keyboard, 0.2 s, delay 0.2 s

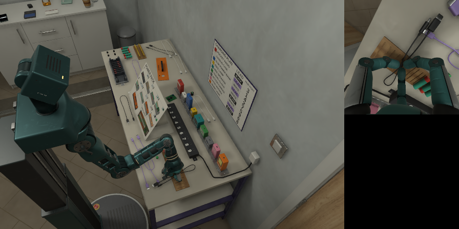R 25 1254 608, 2 100 -5, -50 6 87, 10, tips 0 -14 136, 12 7 136, -11 6 136. Base. Camera 1298, 1 77 64, 100 -1 0

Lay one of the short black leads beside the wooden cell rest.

> a22 r2 s13 i1 z2
